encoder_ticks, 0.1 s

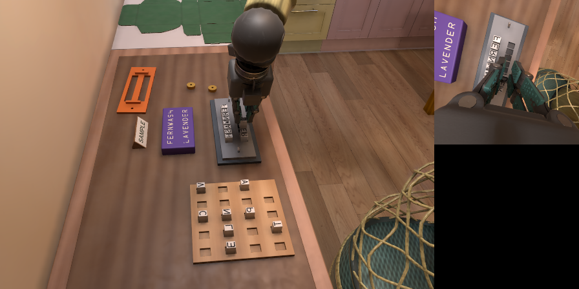R joints 121 14 54 108 -74 -76 -24, 666 4 79, 8 -33 -94, -97 -25 0, 15. Torso joints 527. Camera 631 606 555, 11 -71 -70, -99 -16 1
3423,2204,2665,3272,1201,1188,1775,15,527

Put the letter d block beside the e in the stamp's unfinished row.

3420,2202,2661,3272,1198,1194,1779,10,527
